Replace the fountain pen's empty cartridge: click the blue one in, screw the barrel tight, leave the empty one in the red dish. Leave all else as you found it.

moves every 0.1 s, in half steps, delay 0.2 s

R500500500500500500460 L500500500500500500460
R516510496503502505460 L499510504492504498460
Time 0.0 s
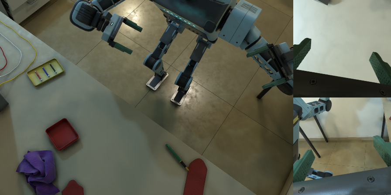C564 R510726425591529469467501405110e450766495 L609692372407514466536515408110e684756402

R538528487507504512460 L498526508481508493460
R561540478510506519460 L497548512468516488460
R574550476513508522460 L497566518453522484470
R577554474514510524500 L496578522442528483500
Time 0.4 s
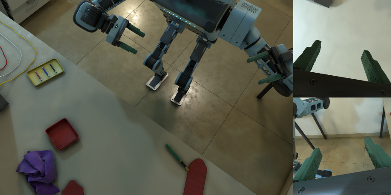C564 R518731422587538468465502406066e451765492 L608697373405515471530500404061e680763402

R577554474514510524500 L494582525438530484500
R579554473512510524500 L494586525436530486500
R577552472512510524500 L496586524435530488500
R577552472512512526500 L496586524434532491500
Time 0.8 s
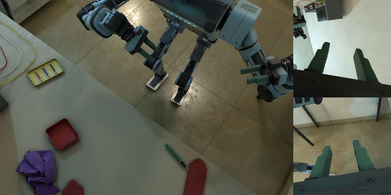C564 R535743416576556467457505410040e455761482 L607715379402515485507454411046e669781404

R577552472512512526500 L496584524436532494500
R577552474512512524500 L496584524435532496500e473556549
R575550474512512524500 L496586526435532498500e505546567
R573548473511512523500 L496582524438530501500e516538568
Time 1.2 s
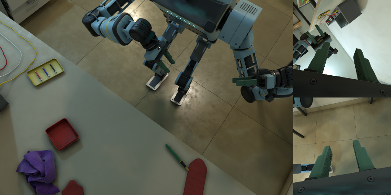C564 R555757409558574467447504415040e466755468 L606737385401516503484414451046e658797412

R573546473511510523500 L497576520441528504500e513530561
R561540478509510521500 L498564516451524504500e516520551
R545528485504508516500 L499546512464518505500e517508539
R527518490502504509500 L499528510477512502500e512504524
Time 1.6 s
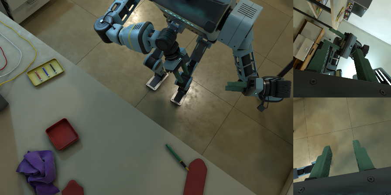C564 R569766404542585469440501420040e481749456 L606752389403517516481402491046e661804426

R509506496501502502500 Le506500508
L498502500498500500500
hold
R500500500
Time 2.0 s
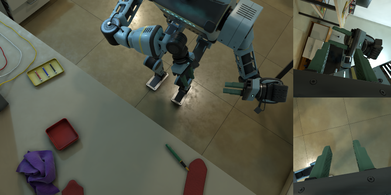C564 R571768403540587469439500421040e485747453 L605755390403517518482402499046e663804429

B502501499
B506505497
L500500498 B511511493
B517516490
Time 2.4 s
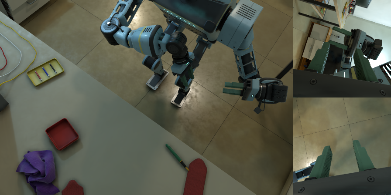C564 R571767403540586469439500421040e485748452 L605754389403518518482402499046e662804428

B523521487
B528525485
B532528482
B535531480
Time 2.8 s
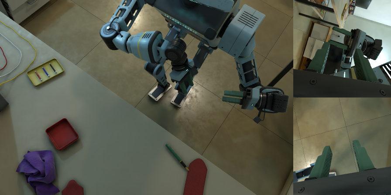C564 R569767390539586467436500423040e484748444 L602754375404518521482402500046e661804412

B538533479
B539534478
B540535477
B540535478
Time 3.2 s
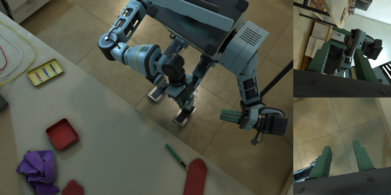C564 R564767370536586465431500428040e483748428 L596755353406518528482402501046e657804386

B539534479
B537532479
B533529481
B530526483
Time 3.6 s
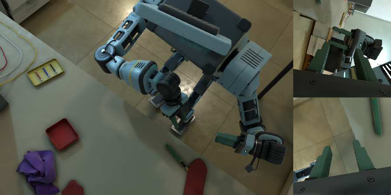C564 R557768348534586463426500433040e480748413 L588755329408518534482402502046e651804358

B526523485
B521519488
B516515491
R501498502 B510510494
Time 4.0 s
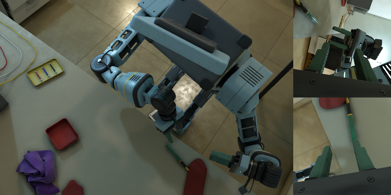C564 R551768334532586461423500436040e478748402 L581755314409518538482402503046e646804340

B505504497
hold
hold
hold
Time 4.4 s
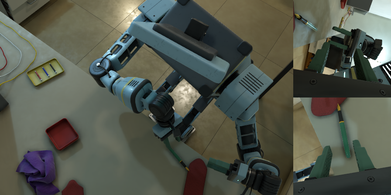C564 R550768331532586461422500437040e477748399 L580755310410517539482402503046e644804335

hold
hold
hold
R508528484500500500481
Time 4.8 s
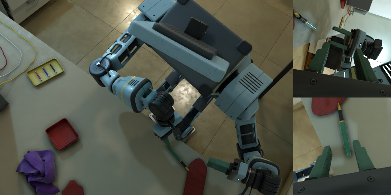C564 R550768331532586461422500437040e477748400 L580755310410518539482402503046e644804335

R517554467
R521560466
R520554472500502500500
R516544479
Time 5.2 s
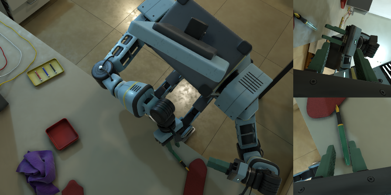C564 R553777326532587461422500437021e481752398 L580755310410518539482402503046e644804335

R510532486
R507520489
R506514493
hold
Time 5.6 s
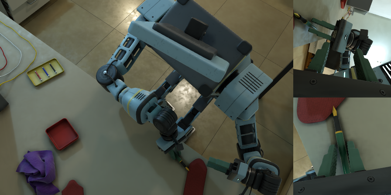C564 R555784322531587461422500437021e484755396 L580755310410518539482402503046e644804335

hold
hold
R502506499500500500479
hold
R504506501
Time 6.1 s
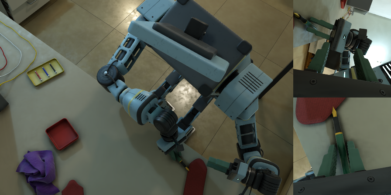C564 R555784321531586460422499438015e485755396 L580755310410518539482402503046e644804335

hold
R502492500 L500500500491502504500
R502466500500496498500 L500500500477504511500e508496500
R502444499496488499500 L500500500458508518500e510496502
R502444499490478498500 L500500500440512526500
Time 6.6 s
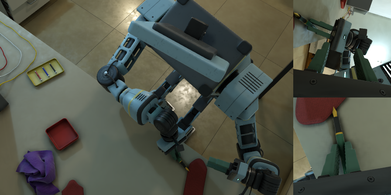C564 R556783322531586461422500437012e485754396 L580755310410517539485402509046e645804335

R502448499486472497500 L500500500439512528500
R501450496484468496500 L500500500451510521500
R501448494482468497500 L495502503468506512500
R505448495482468497500 L483504508486502505500
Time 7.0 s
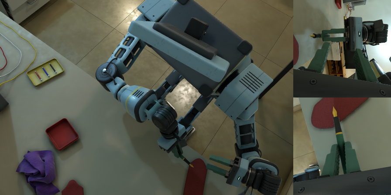C564 R556771321540583460434496425012e483750396 L580755310410517539504412548046e640806335

R515454491483470496500 L474504512498500501500
R526466486484476496500 L472504512
R533478484490484499500 L475506510
R537486485 L479504509
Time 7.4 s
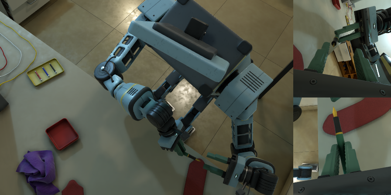C564 R558760320551577461454486413012e484748395 L576755312410517539509418556046e637807336

R530492487498500500500 L488502507
L495502503
hold
hold
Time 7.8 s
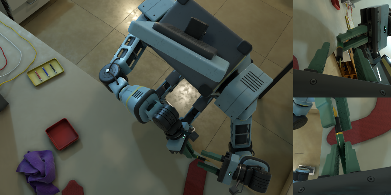C564 R565757317553575461458483411012e489746392 L572756314410517539508418556046e635808336

L500500500
hold
R498496500501500502500
R498492500 L500500500500500500460
R500492500501500502500 L500500500500500500460
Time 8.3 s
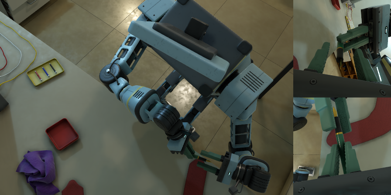C564 R565758317553575461458483411012e489746392 L572756314410518539508418556046e635808336

L500500500500500500460
L500500500500500500471
hold
hold
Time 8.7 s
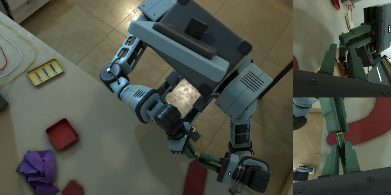C564 R565756317551576461458483411012e489744391 L572756314410518539508418556012e635808336

L500500500505500497500
L500500500530494487500
L500500500560488474500
L500500500584484464500
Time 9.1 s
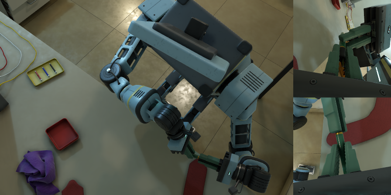C564 R565756317552576461458483411012e489744391 L572756314410517539504412548011e637807336

L500500500593482458500
L500500500598480457500
L500500500598480457500
L500500500596480456500
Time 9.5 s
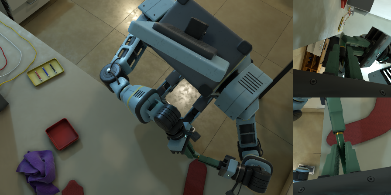C564 R565756317552576461458483411012e489745391 L572756314410517540473406480011e648803337

L500500500598480457500
L500500500598480457500
L500500500598480455500
L500500500598480455500
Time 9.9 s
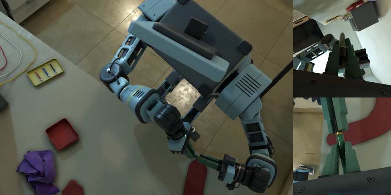C564 R565756317552576461458483411012e489745391 L572756314410517539457457421011e659797337

L500500500598482457500
L500500500598482457500
L500500500598480455500
L500500500598480457500
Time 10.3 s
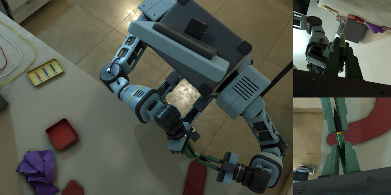C564 R565756317552576461458483411012e489745391 L572756314410517540468536412011e670787336

L500500500598480457500
L500500500598482455500
L500500500596482454500
L500500500596480454500
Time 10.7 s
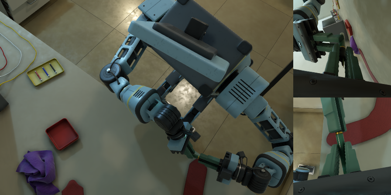C564 R565756317552576461458483411012e489745391 L572756314410517540500592461011e678776336

L500500500596480456500
L500500500598482455500
L500502500598482455500
L498502500598482455500
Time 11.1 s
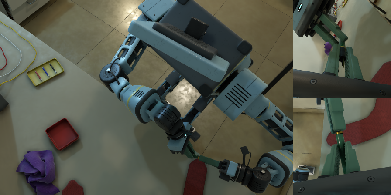C564 R565756317552576461458483411012e489745391 L572756314410517539532588536011e683765335

L500500500598482455500
L500500500596482454500
L500502502596482454500
L500502502598482455500
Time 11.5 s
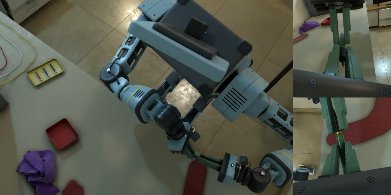C564 R565756317552576461458483411012e489745391 L572756314410517539543526587011e686755333

L500500500598482455500
L500500500598482455500
L500502502596482456500
L500502502587484460500
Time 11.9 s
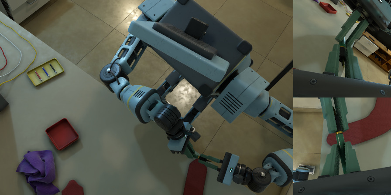C564 R565756317552576461458483411012e489745391 L572756314410517539525447581011e688747332

L500500502572486467500
L500500500542492480500
hold
L500502502500500498500
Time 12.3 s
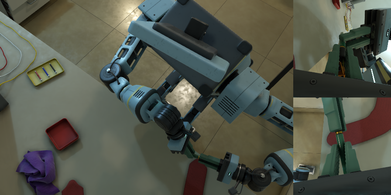C564 R565756317552576461458483411012e489745391 L572756314410517539502410544011e688742332

L500502502
L500502502500500500517
hold
hold
hold
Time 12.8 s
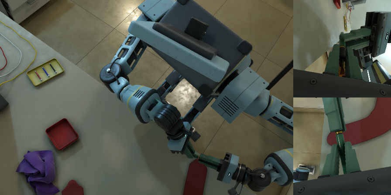C564 R565756317552576461458483411012e489745391 L572756314409517539502410543020e688742332

L500500500494502500500
L500500498468506512500e497502497
L500500498439512528500
L500500500418516537500
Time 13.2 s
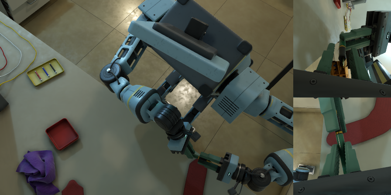C564 R565756317552576461458483411012e489745391 L572756314410518539503412547028e688742332

L500498500407518542500
L500498500402518543500
L500500500402518543500
L500500500402518543500
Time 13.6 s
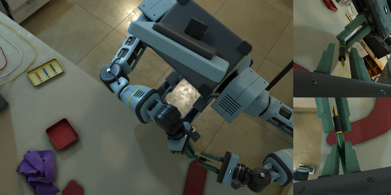C564 R565756317552576461458483411012e489745391 L572756314410517540531462587028e687749333

L500500500402518543500
L500500500402518543500
L500500500400518543500
L500500500402518543500e488538505
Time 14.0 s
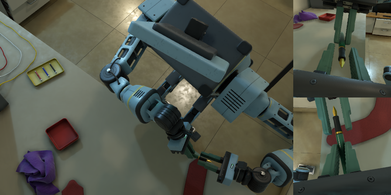C564 R565756317552576461458483411012e489745391 L572756314410517539543541580028e686758334

L500500500402520543500
L500500498402520543500
L500500498402518543500
L500500500402518543500
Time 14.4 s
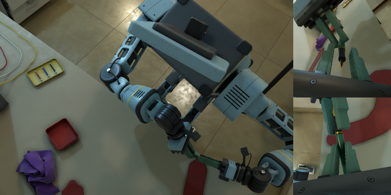C564 R565756317552576461458483411012e489744391 L572756314410518540527594521028e682768335

L500500502402518543500
L500500500402520543500
L500500500402520543500
L500500498402518543500
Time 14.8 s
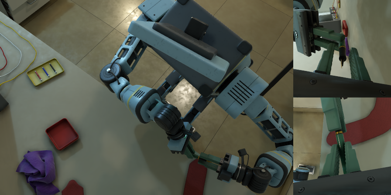C564 R565756317552576461458483411012e489744391 L572756314410517539494585448028e676780336

L500500500402518543500
L500500500402518543500
L500500500402518543500
L500500500400520543500
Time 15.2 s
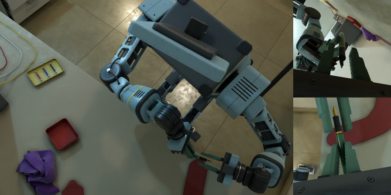C564 R565756317552576461458483411012e489744391 L572756314410517539465521409028e666791337

L500500500402520543500
L500500498402518543500
L500500498400518543500
L500500500403518541500
